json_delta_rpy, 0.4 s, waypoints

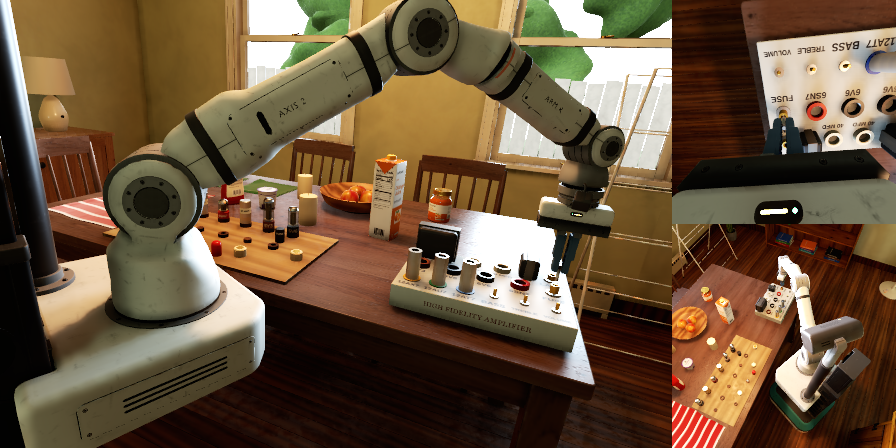R 660 -328 112, 0 0 -100, -41 91 0, 5. Base. Camera -117 -536 400, 65 69 -32, 74 -67 6

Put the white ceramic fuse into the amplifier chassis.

{"arm": {"position": {"x": 1.4, "y": 0.1, "z": -8.3}, "grip": 0.00}, "base": {"forward": 0.1, "left": 0.0, "turn_left": 0.0}}
